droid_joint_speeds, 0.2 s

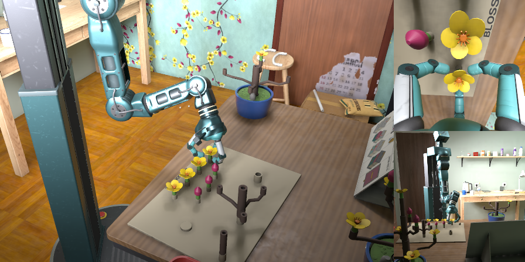R joints 11 -3 118 -31 -88 -135, 376 -113 27, -1 0 -100, -46 89 0, 38, tips 0 -29 137, 23 13 136, -23 13 136. Torso joints 646. Base. Camera 248 -1156 824, 7 83 -55, 100 -8 0

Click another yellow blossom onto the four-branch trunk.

[0.00, 0.00, 0.00, 0.00, 0.00, 0.00, 0.80, 0.000, 0.028, -0.002, -0.015, -0.007, 0.001, 0.014, -0.006, 0.001, 0.000, 0.000, 0.000, 0.00]
